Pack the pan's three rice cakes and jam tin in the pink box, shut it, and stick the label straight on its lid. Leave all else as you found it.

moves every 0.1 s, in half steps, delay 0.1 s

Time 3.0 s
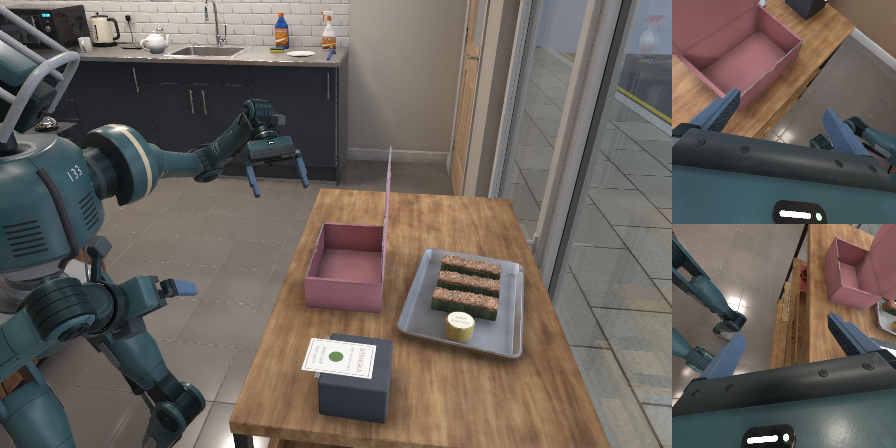C529 R429626408519558579589457511110e356632351 L468622512532567433409503459111e404635581

hold
L491492506
L478478514
L461462522
L450450528
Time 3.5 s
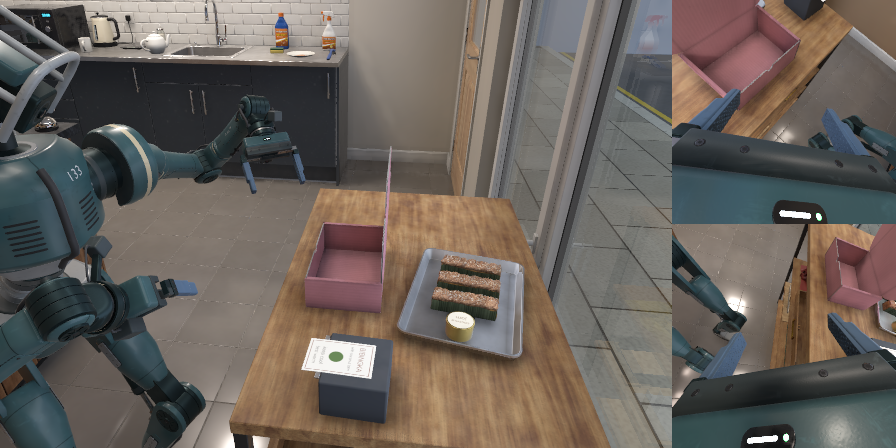C529 R429626408519558579589457511110e356632351 L465619514532567433409503459111e404635581

L450450528
L461460522
L476478514
L489490506
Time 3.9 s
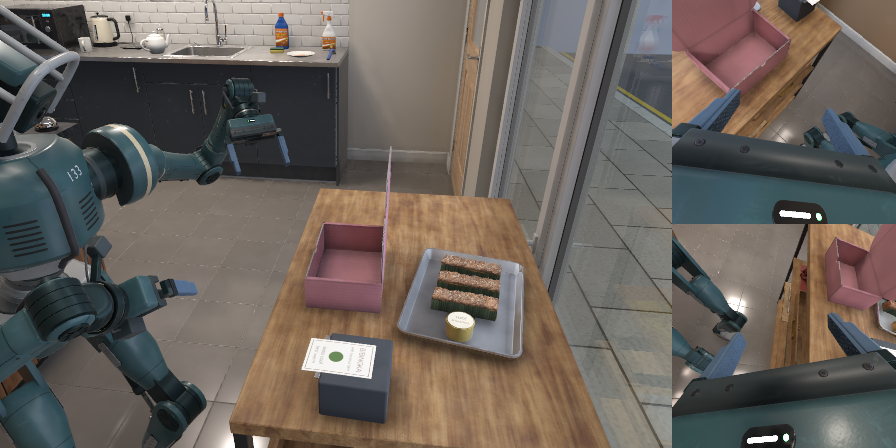C529 R429626408519558579589457511110e356632351 L456610519532567433409503459111e404636581

L498498500
hold
hold
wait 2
B500502499
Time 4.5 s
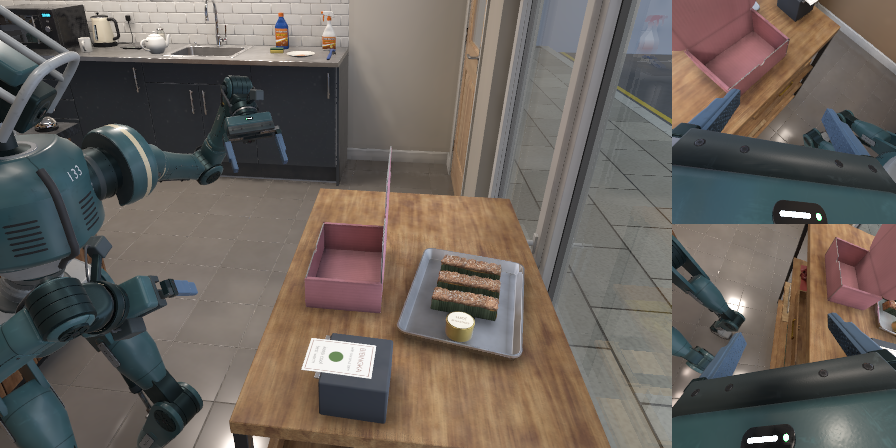C529 R429626408519558579589457511110e356632351 L456610520532567433409503459111e404636581

B501506496
B502511494
B503516491
B504520489
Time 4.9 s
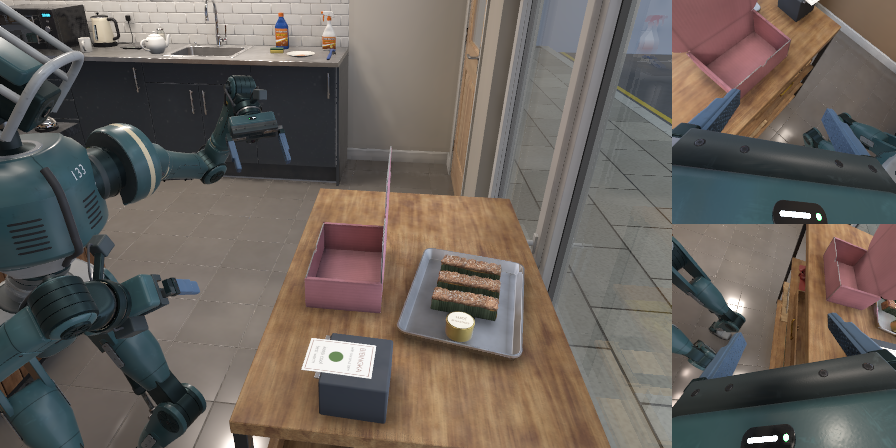C529 R430626410520558579590457510110e356632353 L458610521531568433408503460111e406635582

B504523487
B505527485
B506530483
B506533482
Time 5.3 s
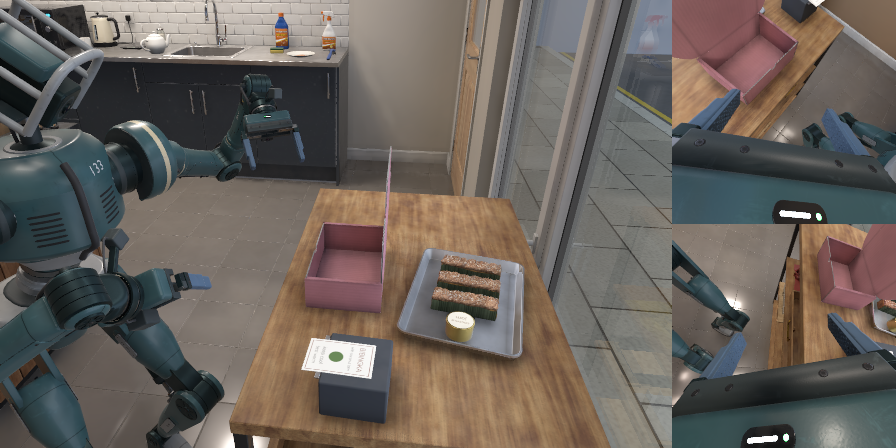C529 R434626414523558578590457506110e358632359 L467610524528568432407503464111e417635586

B507535481
B507537479
B508538478
B507539478
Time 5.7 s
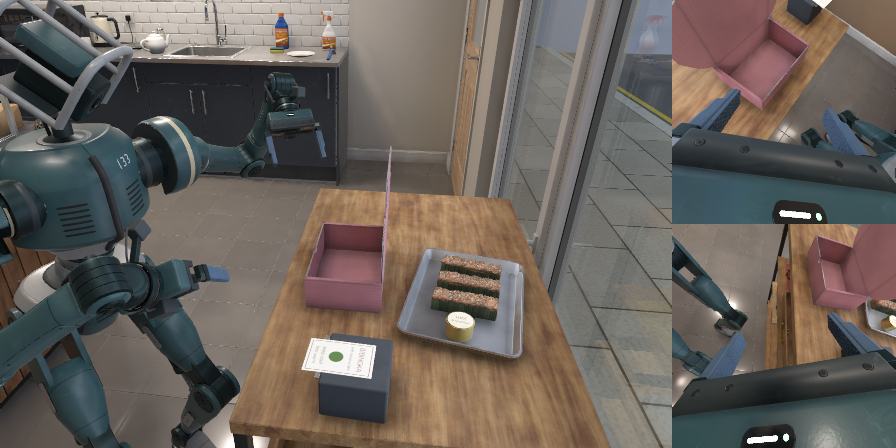C529 R441626420527558576590457501110e362632369 L480610527524568430405503470111e433635593

B508539478
B507539478
B508539478
B507537479
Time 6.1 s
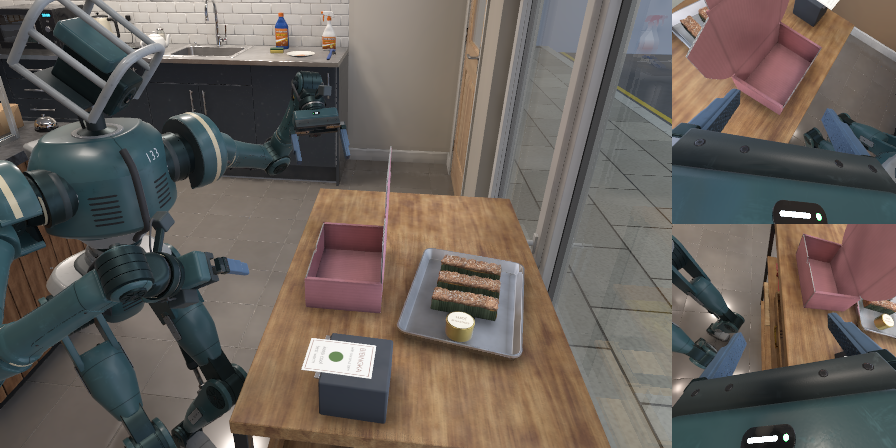C529 R449626426532558575590457495110e366632380 L494610531520568429403503476111e452635599

B507535480
B506534481
B506532482
B506529484
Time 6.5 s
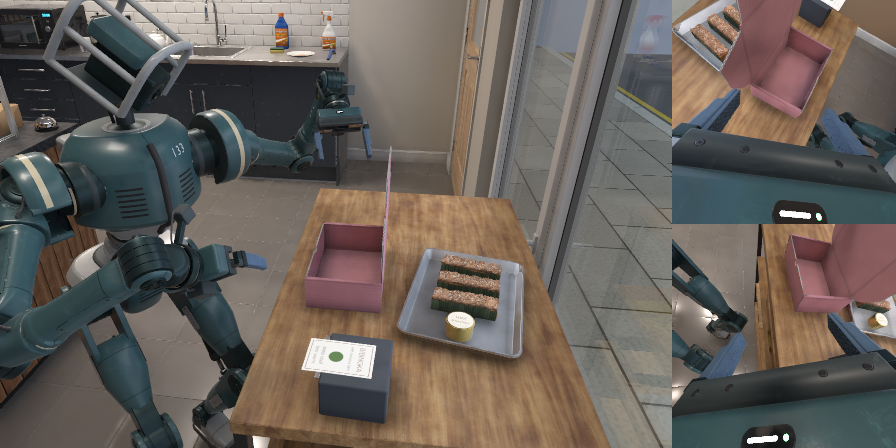C529 R456626431536558573590457490110e371632390 L508610533515568428402503481111e469635604

B505525486
B504521488
B503517490
B502514492
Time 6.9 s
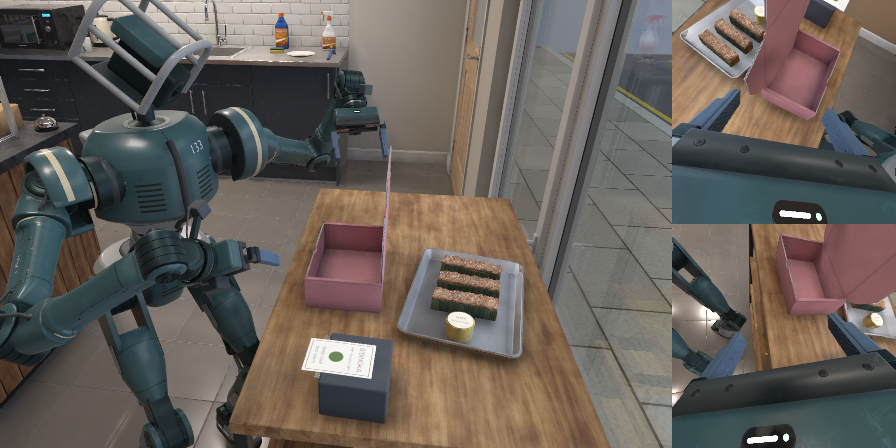C529 R461626434539558571589457486110e375632397 L517610534512568427401503485111e482635606

B502509495
B501505497
hold
hold
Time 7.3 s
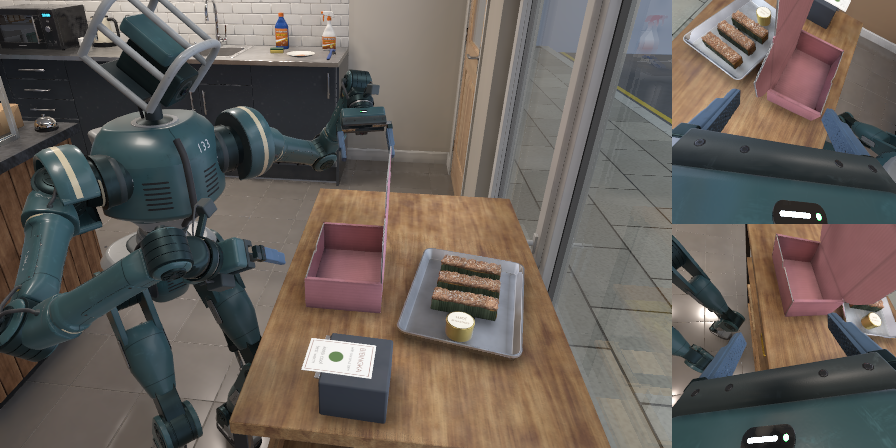C529 R463626435540558571589457485110e377632400 L520610534511568427401503487111e488635607

hold
hold
L502500498498500500460
L515496492495502505460
L531492481487504508460
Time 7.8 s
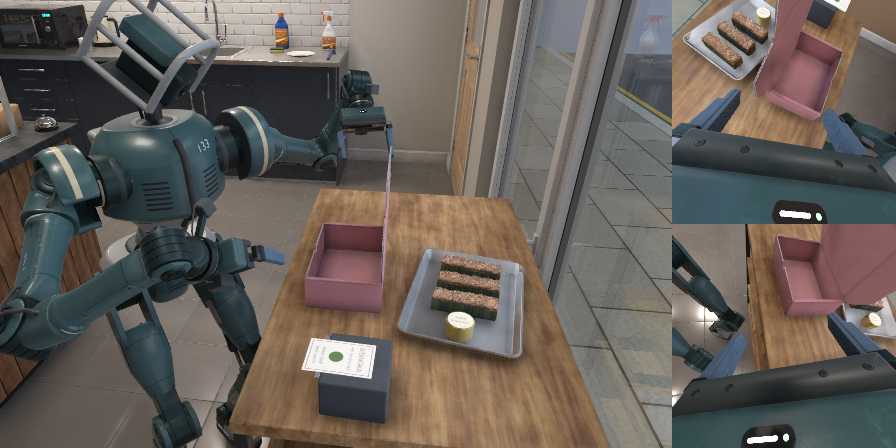C529 R463626435540558571589457485110e377632400 L520610534511567427401502487109e487636607

L553490467480504513460
L568490457472504517463
L580492453469502519500
L585496452464500518500
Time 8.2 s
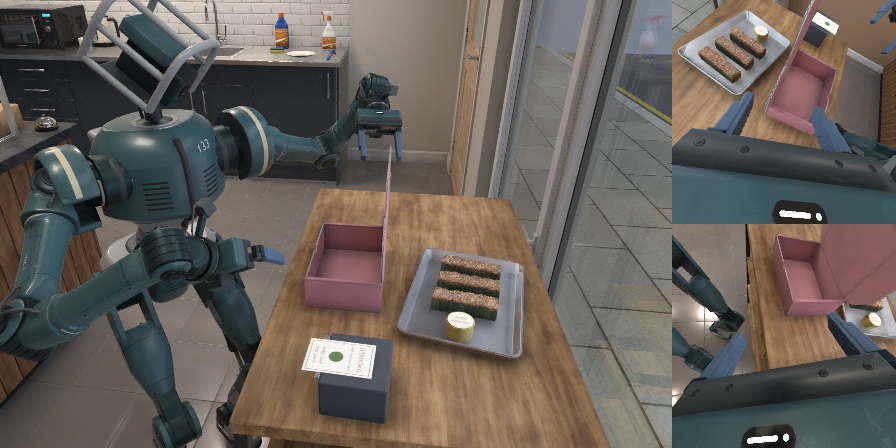C529 R463626435540558571589457485110e377632400 L530608528503558418401492490073e491633606

L589498451464496516500
L590500453464492514500e521478491
L590502455463488512500e519480491
L590506457463484510500e520484487
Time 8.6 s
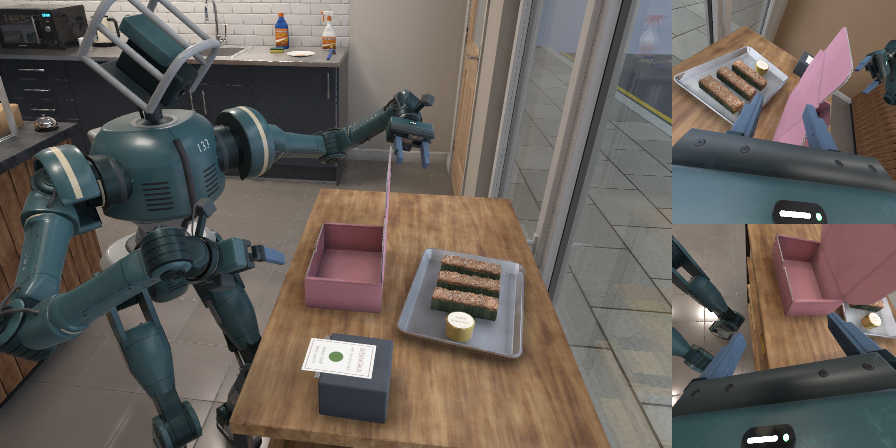C529 R463626435540558570589457485110e377632400 L548607517499536407403477493054e495628604

L591506459465482508500
L587506464467478507500
L586506466469476507500
L586508468468474505500
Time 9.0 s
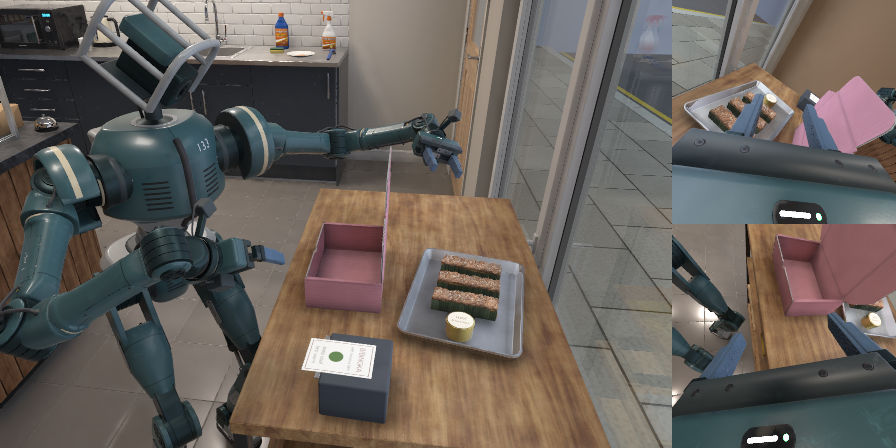C529 R463626435540558570589457485110e377632400 L566608509508512401406468488054e500625600

L584506468470472505500
L580508469473470506500
L578508467475470506500
L576510468479468507500
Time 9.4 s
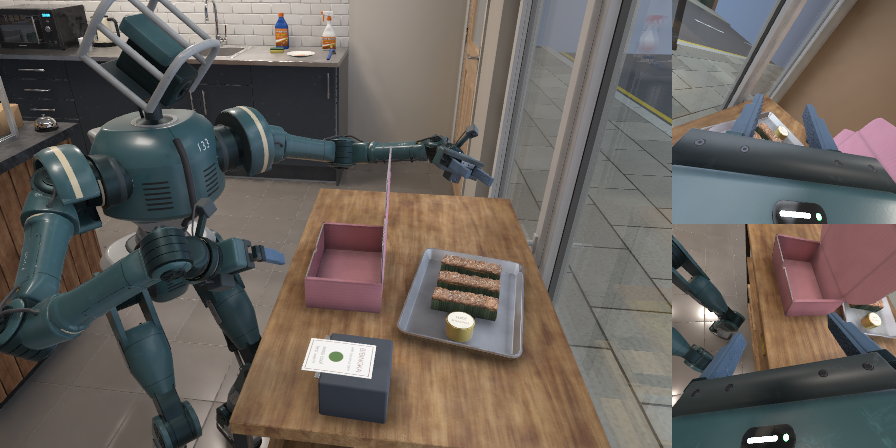C529 R463626435540559570589457485110e377632400 L584609503527493404411461478054e505631592

L572510466481466509500
L568512467485464510500
L565516463488464512500
L559518462492464513500
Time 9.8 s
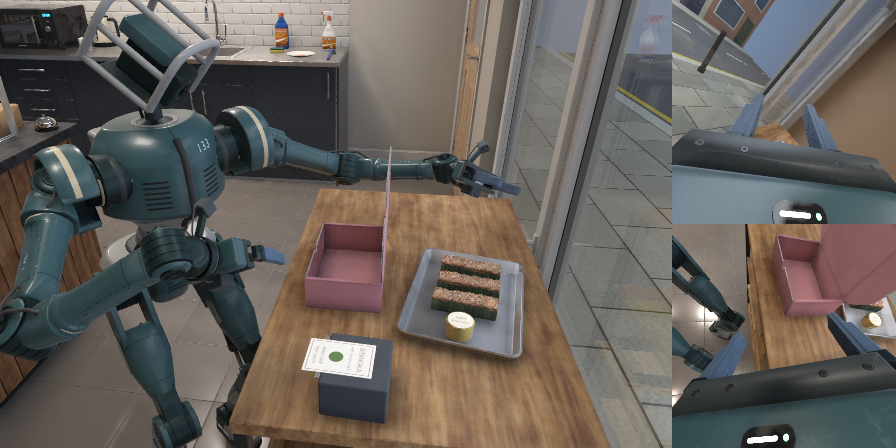C529 R463626435540559570589457485110e377632400 L599612497550483415421451464054e508638580

L545520464498470514500
L531516469502476514500
L524514472502480514500
L518516473504482512500
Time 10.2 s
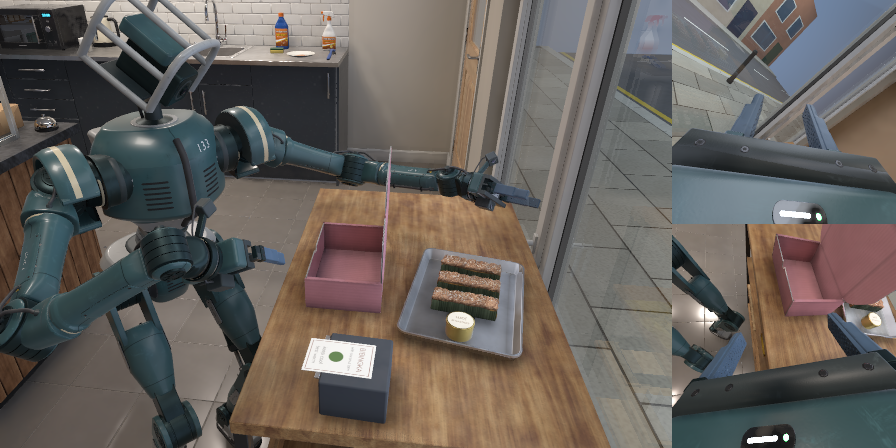C529 R463626435540558570589457485110e377632400 L609616490568487428435443449054e512634574

L513518478508486511500
L509520482510486513500e519440491
L507522483510486515500
L502530473515488518500
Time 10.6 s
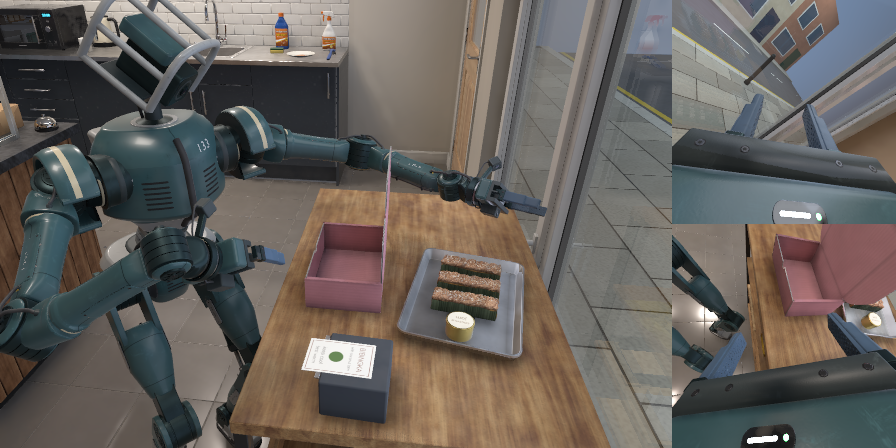C529 R463626435540558571589457485110e377632400 L613619485577495436447440440054e517621573

L499534470520486521500
L491538471526488524500
L484540474530490526500
L477540481531492527500
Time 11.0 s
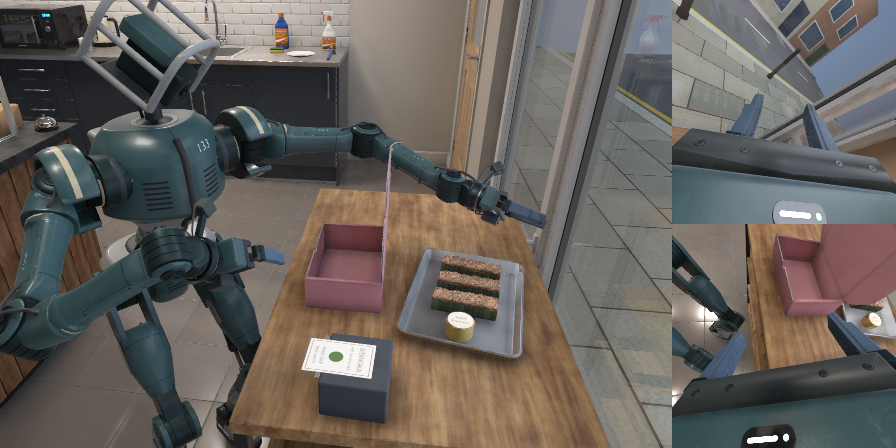C529 R463626435540558571589457485110e377632400 L612625479582514445462442428054e520609567

L471538486531494527500
L466536491532498525500
L463534496532502525500
L460532500532504525500
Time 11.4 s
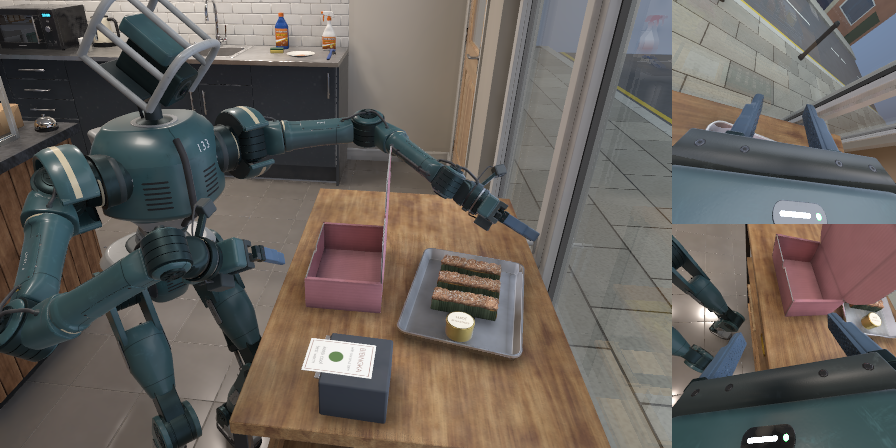C529 R463626435540558571589457485110e377632400 L607633476579541454474454415054e521600562

L457530507530504526500
L453528510530506524500
L454526514530508524500
L452522518530510526500
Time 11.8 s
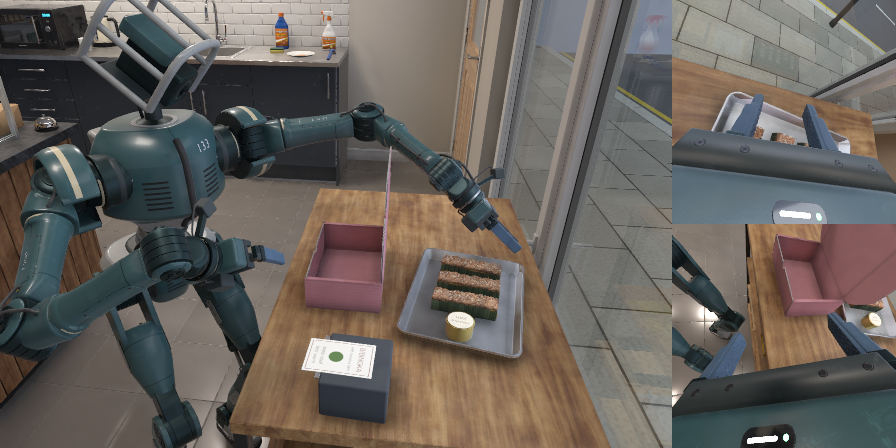C529 R463626435540558571589457485110e377632400 L598639477569563463478470407054e521595560

L449518522530510526500
L445516525528512526500
L446516529528512526500
L447512533526512526500
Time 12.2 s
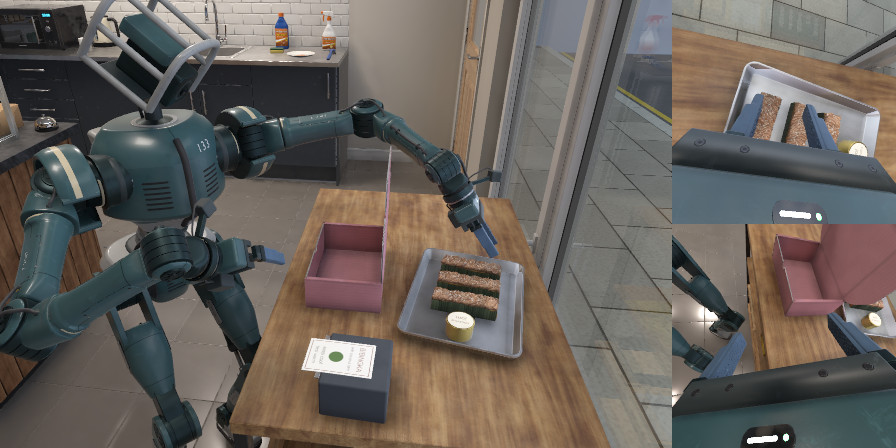C529 R463626435540558571589457485110e377632400 L587644481553580474474486404054e520593560

L447510533524514524500
L452508530520514521500
L463504524515510518500
L480502513510506511500
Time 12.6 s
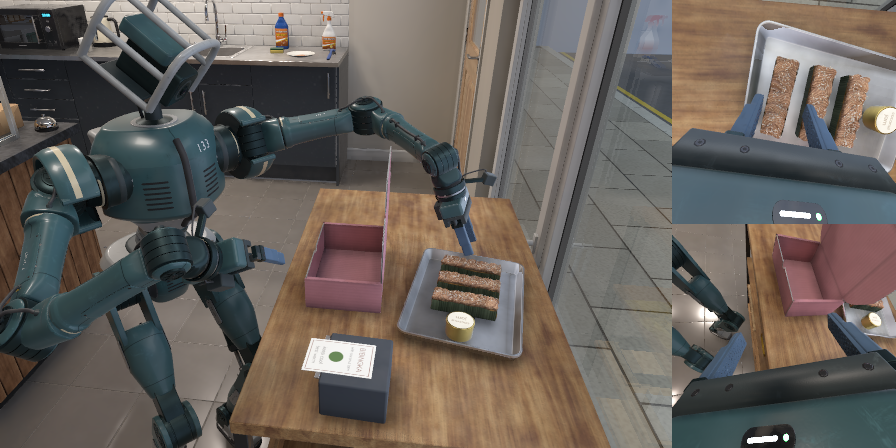C529 R463626435540558571589457485110e377632400 L576646488537592484466498406054e520592562

hold
hold
L500500500
hold
L508514499
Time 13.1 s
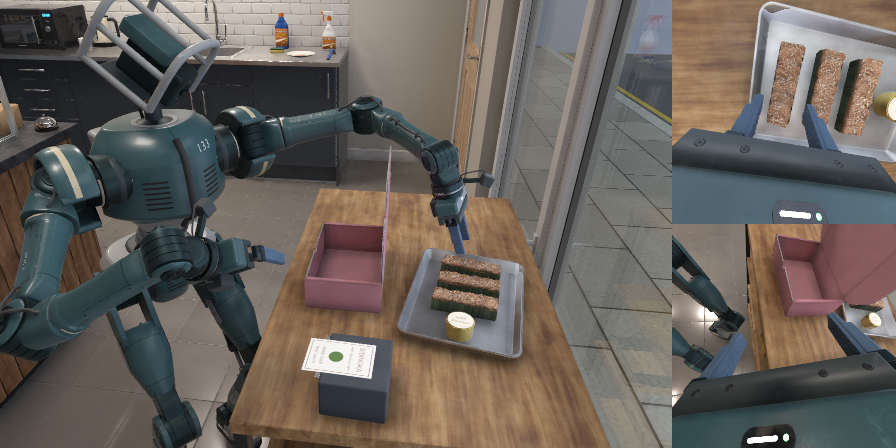C529 R463626435540558571589457485110e377632400 L574646490532594487464500407054e520592562

L517534495
L523554492
L525562492
L521556493
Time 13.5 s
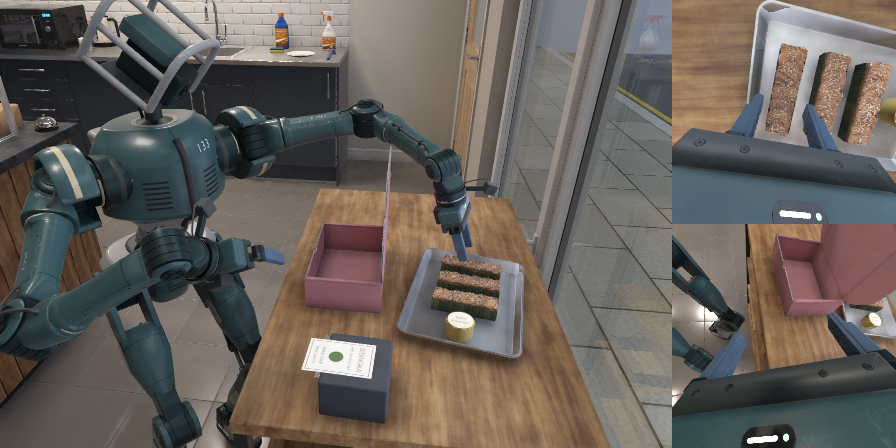C529 R463626435540558571589457485110e377632400 L577652489532594488464500407054e521594559

L515544494
L508526497
L504512499
hold
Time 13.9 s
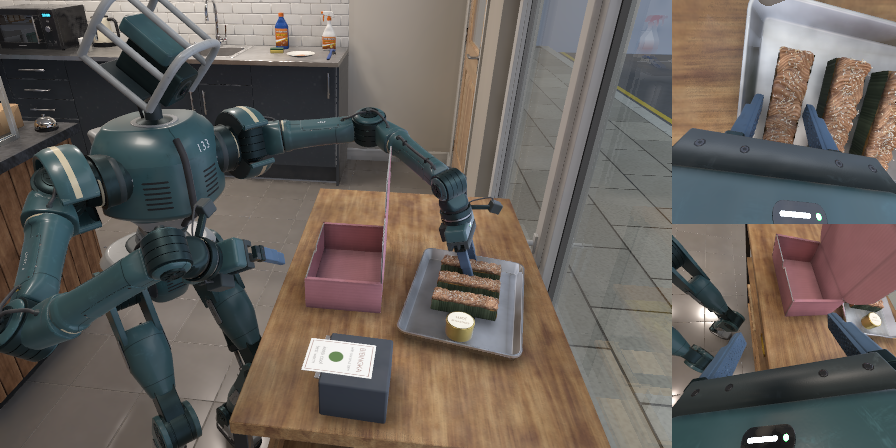C529 R463626435540558571589457485110e377632400 L580662488532594488464500407054e521598556

L500498500500500500497
L500498500500500500496
hold
L500500500500500500497
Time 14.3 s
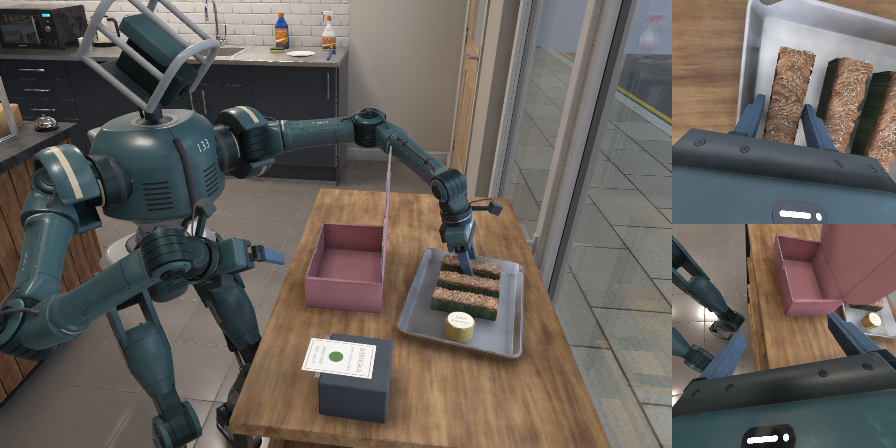C529 R463626435540558571589457485110e377632400 L580662488532594488464500407050e522598556

hold
L500500500500498500497
hold
L500500500500500500497
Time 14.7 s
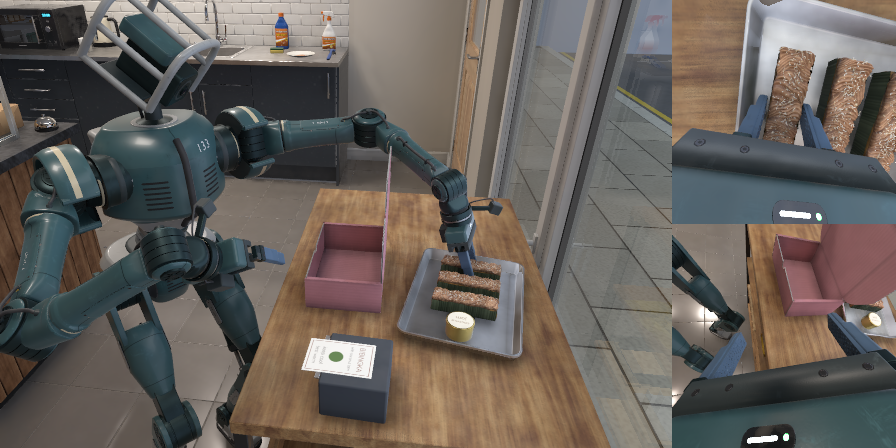C529 R463626435540558571589457485110e377632400 L580662488532594488464500407044e522598556

hold
L500500500500500500497
hold
hold
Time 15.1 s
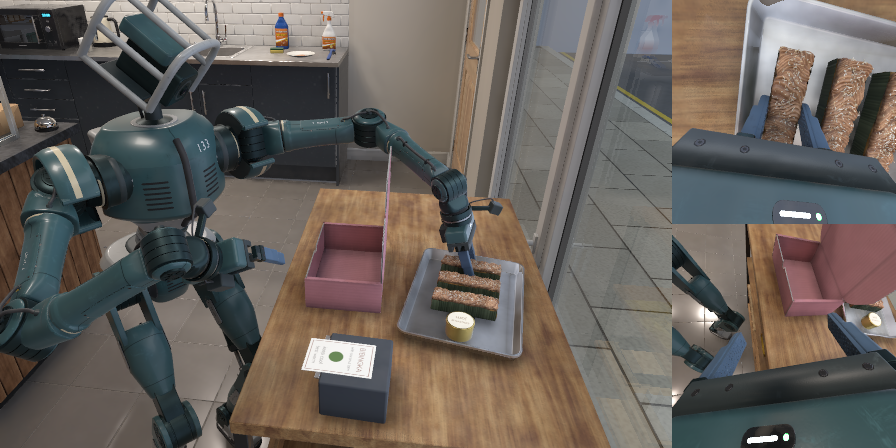C529 R463626435540558571589457485110e377632400 L580662488532594488464500407040e522598556

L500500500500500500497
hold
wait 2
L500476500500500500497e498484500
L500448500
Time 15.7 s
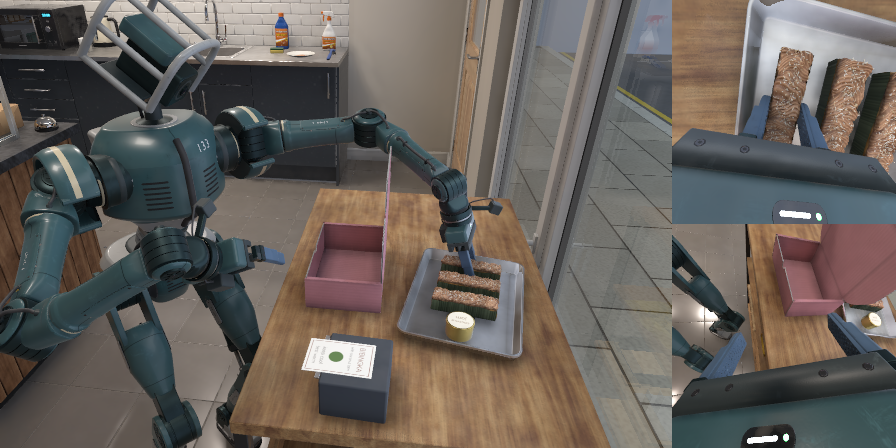C529 R463626435540558571589457485110e377632400 L580662488532594488464500407037e522598556

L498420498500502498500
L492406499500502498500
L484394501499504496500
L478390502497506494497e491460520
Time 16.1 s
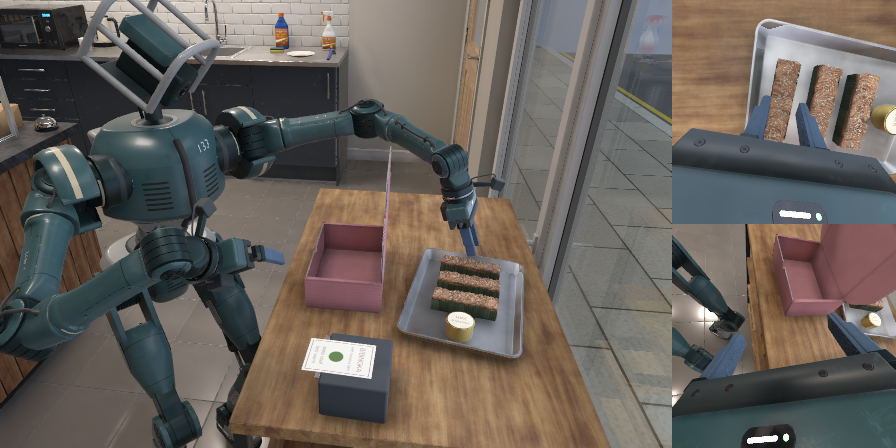C529 R463626435540558571589457485110e377632400 L579645487533593487463500407034e521593557

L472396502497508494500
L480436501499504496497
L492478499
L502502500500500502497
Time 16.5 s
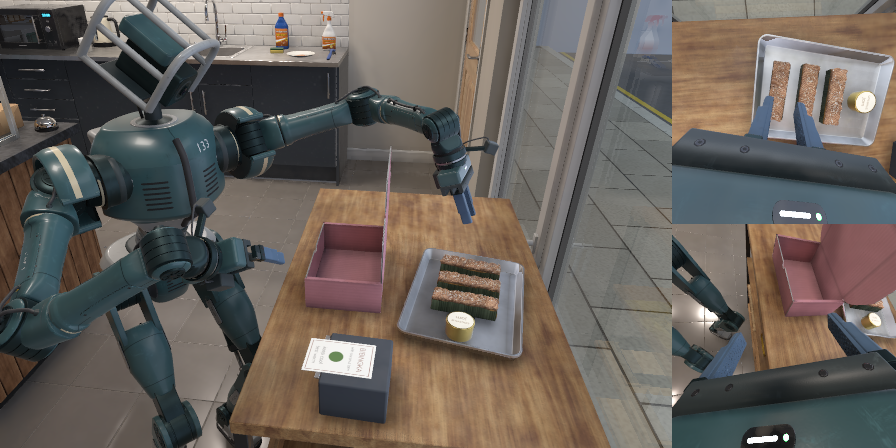C529 R463626435540558571589457485110e377632400 L574628488536592484460500408029e519586561

L502502500
hold
L500502500500500500528
L498516502500498502500
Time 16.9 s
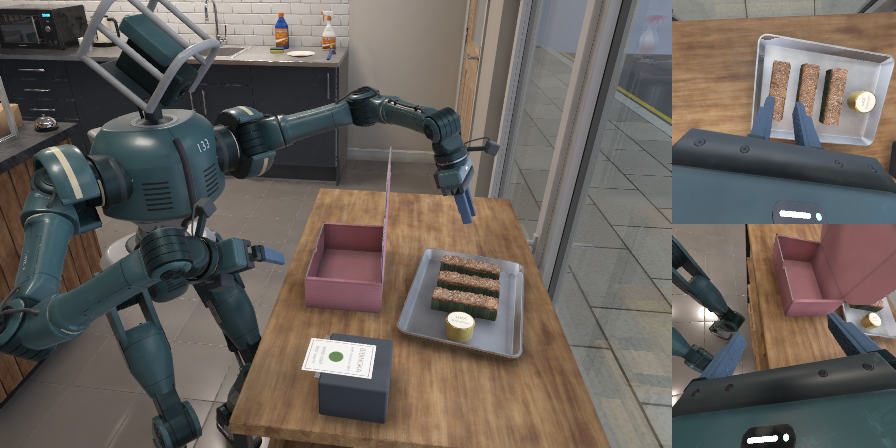C529 R463626435540558571589457485110e377632400 L575628488535592484459500409027e519586561

L497536505502496502500
L495556507503494504500
L493568509503492506500
L495564509501492506500
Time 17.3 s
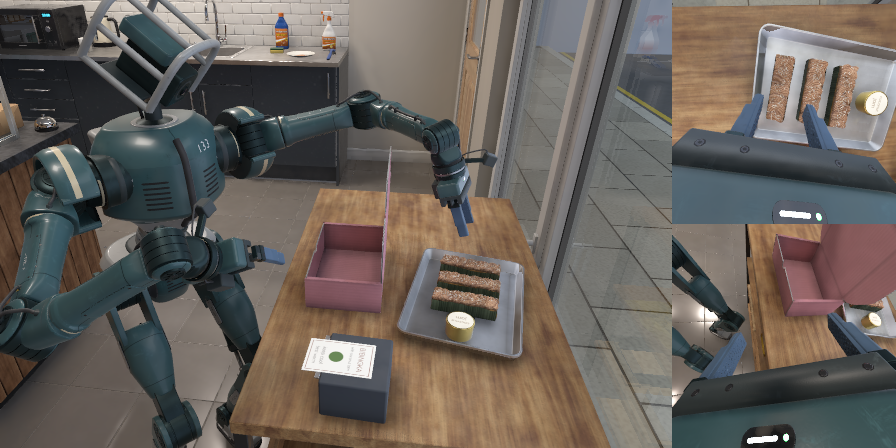C529 R463626435540558571589457485110e377632400 L574636489534593486462500407054e519588561

L499550504
L500528500
L500510500
hold
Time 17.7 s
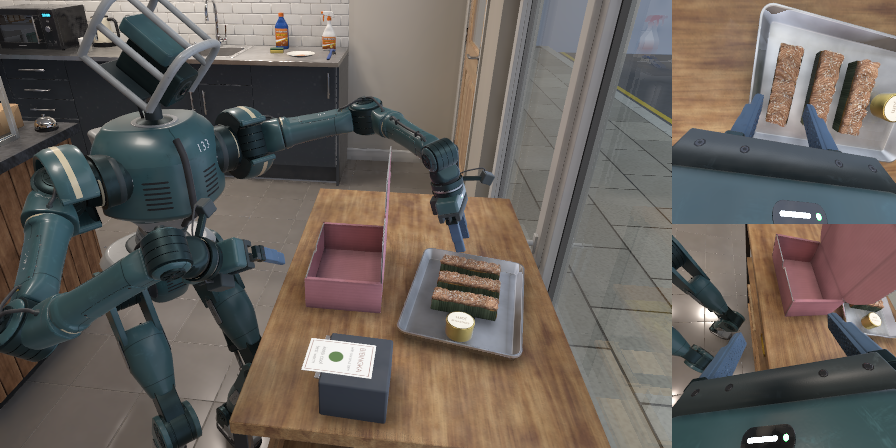C529 R463626435540558571589457485110e377632400 L573645490532594488465500406054e520592562

hold
hold
L508522499
L518544497e504506485
L523562494e506514477
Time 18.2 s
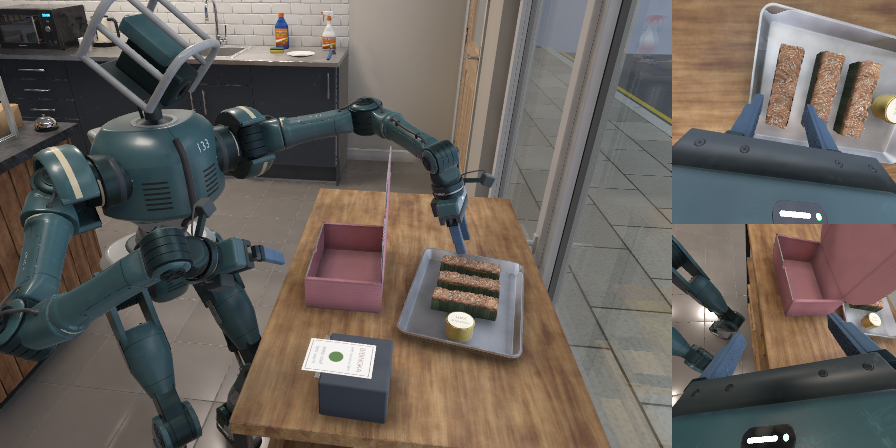C529 R463626435540558571589457485110e377632400 L575648490532594488465500406054e520593562

L523564492500502500500
L517558495
L514542496
L508522497
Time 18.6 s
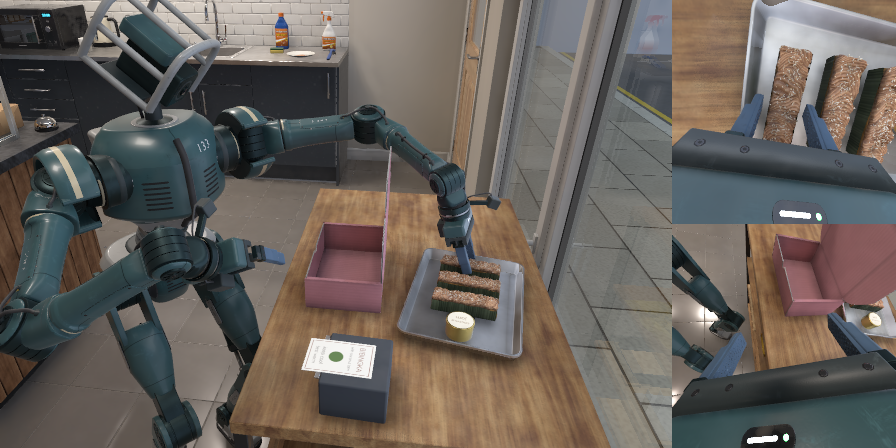C529 R463626435540558570589457485110e377632400 L579660488532594488464500407054e521596557

hold
hold
L498500500500500500497
hold
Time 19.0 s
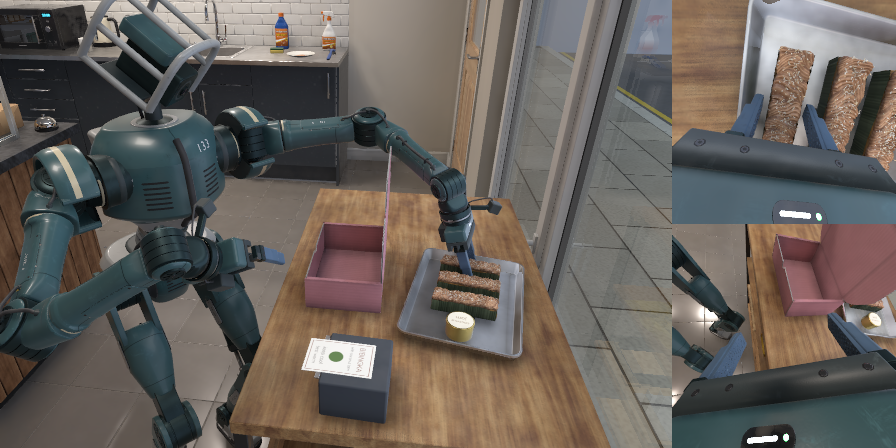C529 R463626435540558571589457485110e377632400 L580662488532594488464500407054e521598556

hold
L500498500500500500497
hold
L500500500500500500497
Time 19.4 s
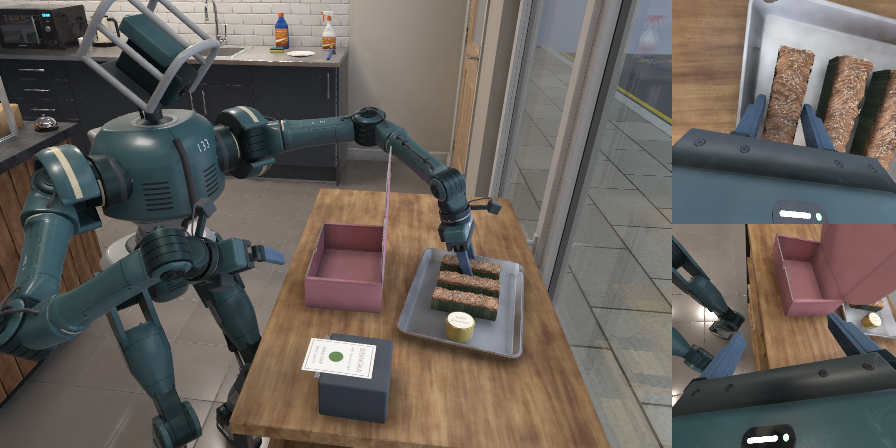C529 R463626435540558571589457485110e377632400 L580661488532594488464500407048e521598556

hold
L500500500500500500497
hold
L500500500500500500497
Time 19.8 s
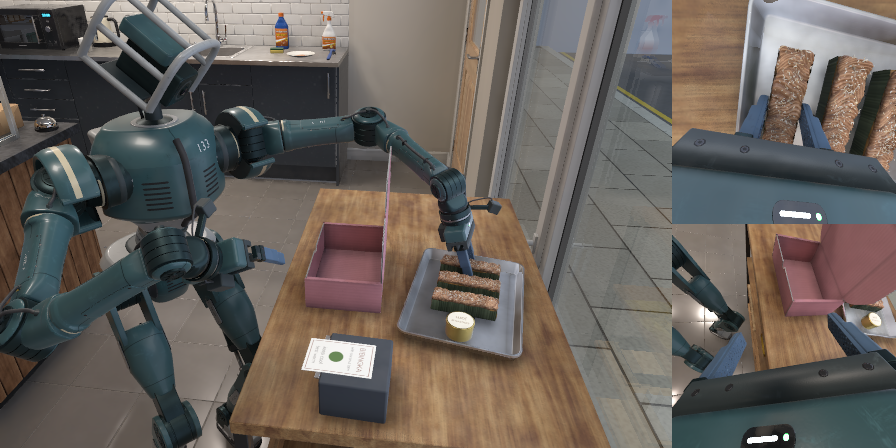C529 R463626435540558571589457485110e377632400 L580662488532594488464500407042e521598556

hold
L500500500500500500497
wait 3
L500500500500500500497
hold
hold
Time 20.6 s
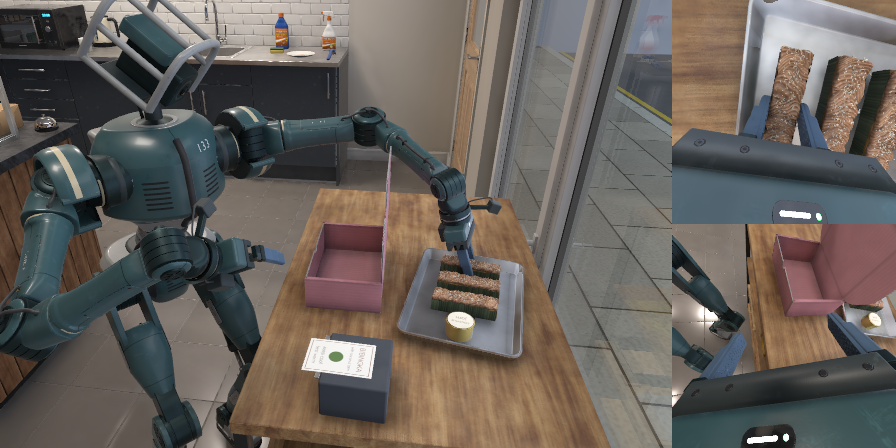C529 R463626435540558571589457485110e377632400 L580661488532594487464500407037e521598556

hold
L502476500
L500448500
L497418496500500498497
L491404493499500496496e494460503
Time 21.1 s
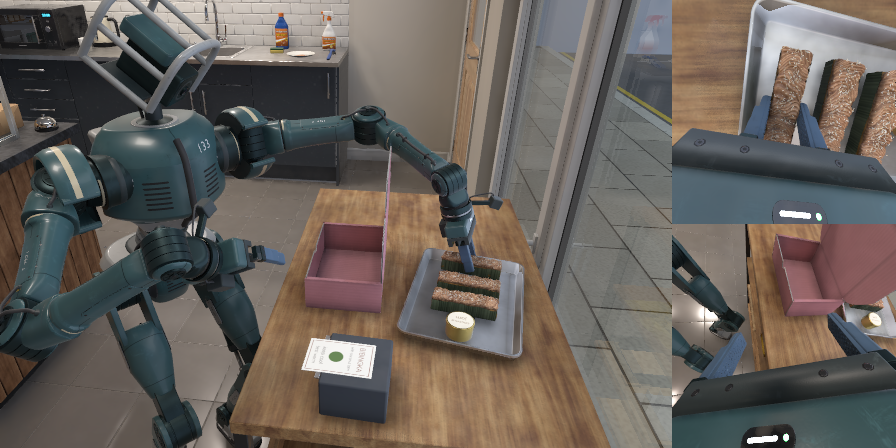C529 R463626435540558571589457485110e377632400 L580657488532594488464500407036e521596557

L484394486499502494508
L475388482499504494508
L466388479497504494500
L462390478497504492500
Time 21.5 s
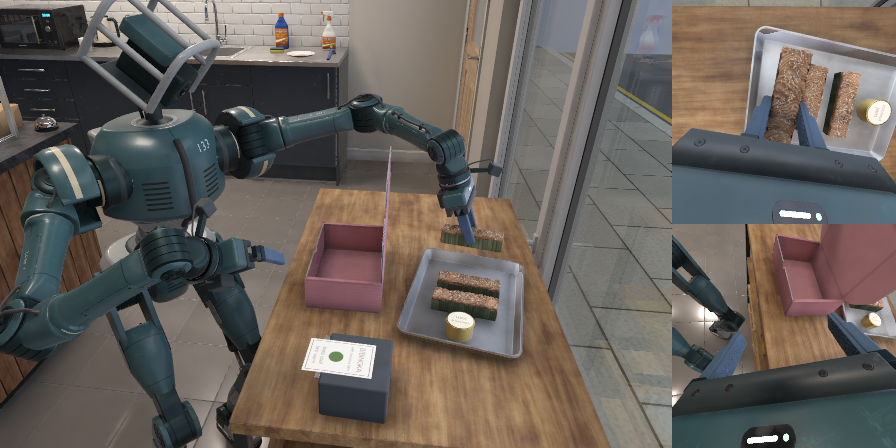C529 R463626435540558571589457485110e377632400 L576636486535593486463500407035e520588558

L457392474497502492500e487456496
L453394475497502494500e486452490
L448396476497502494500e486454488
L443402475497504494500e486458486
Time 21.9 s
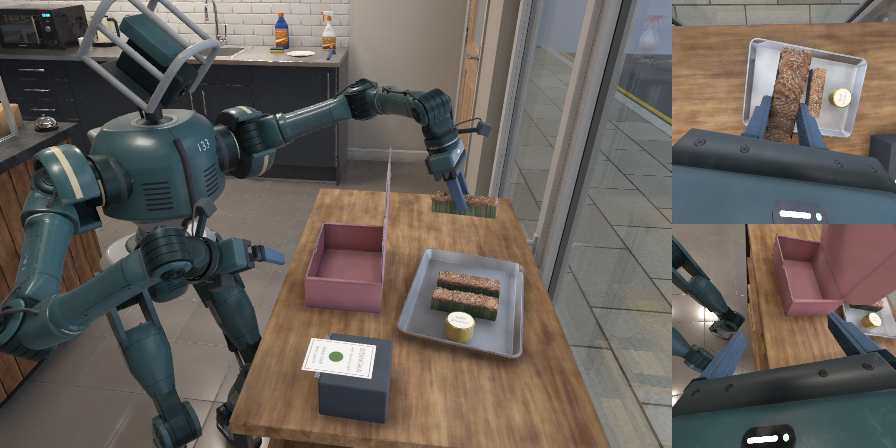C529 R463626435540558571589457485110e377632400 L567613481539591483461500408034e517580557

L439404473499504494500e483458482
L435408474499502494500e480456479
L429412473497500494500e478456479
L423416472497500494500e476456477
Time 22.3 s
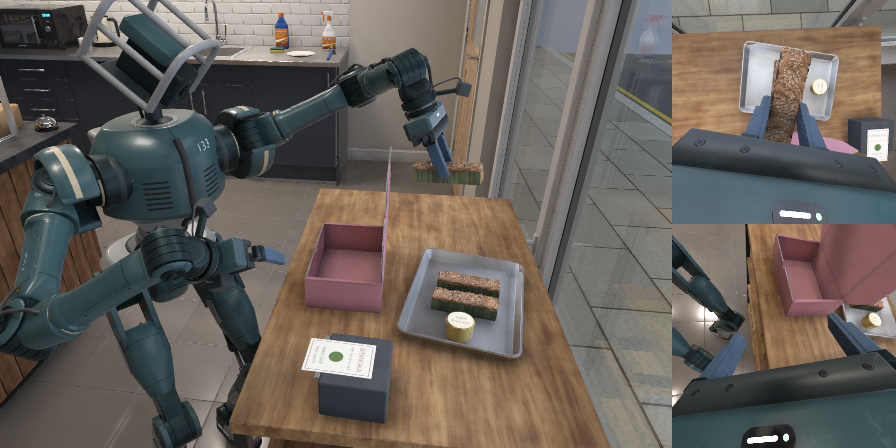C529 R463626435540558571589457485110e377632400 L555593476542589481459500409034e514571554

L416424471e474456474
L410434472499500496500e471458472
L404448473e472460474
L396464472498496498500e472464474
